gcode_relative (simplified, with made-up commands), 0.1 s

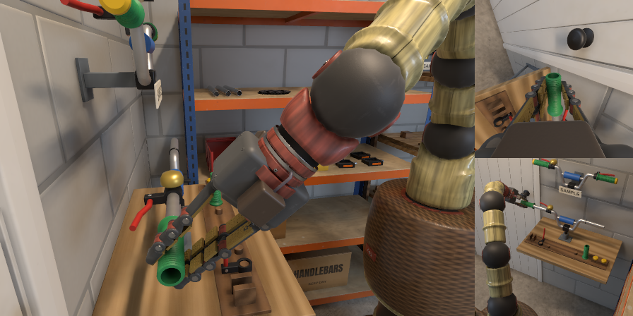R 710 463 204, 68 -10 -72, 73 13 67, 30. Base. Camera 639 767 435, -2 -95 -32, -100 2 0

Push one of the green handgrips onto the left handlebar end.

G91 G1 X0.3 Y-2.5 Z0.6 A0.0 B0.0 C0.0 S22.0
